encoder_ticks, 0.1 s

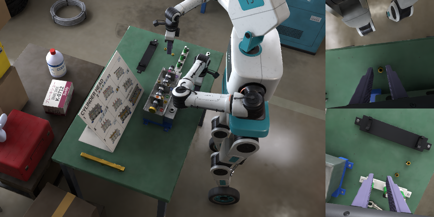R joints 76 64 -82 111 -97 88 -129, 420 -311 921, -1 0 -100, -8 -100 0, 32. L joints 76 -9 -106 100 73 -80 -81, 250 -104 826, 0 0 -100, 23 97 0, 32. Torso joints 402. Base. Camera 401 1168 2517, 1 -56 -83, -100 -8 4
2913,2780,1119,3305,945,3054,576,32,2909,1948,842,3185,2882,1142,1124,32,402,0,0,2048

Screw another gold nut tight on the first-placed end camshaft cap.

2913,2780,1119,3306,945,3054,577,32,2899,1956,837,3180,2875,1151,1134,32,402,0,0,2048
